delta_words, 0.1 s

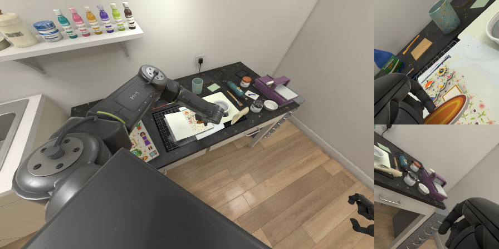R 492 461 8, 7 95 29, 24 -30 92, 22, tips 14 15 90, 14 63 92, 6 37 62, -8 34 55, -18 33 50. L 91 598 448, 0 100 0, 42 0 -91, 14, tips 14 -21 90, 14 -57 92, 6 -38 53, -9 -36 47, -18 -35 43. Base. Head 31 54. Camera 695, 0 81 58, 100 0 0

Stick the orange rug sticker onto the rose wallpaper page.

R away 1 tipaway 0 open 1t500500500i500500500m500500500r500500500l500500500 L left 1 down 5 away 1 tipaway 0 close 14t500495498i501507497m500500500r500501501l500500500 B500500500 E500500
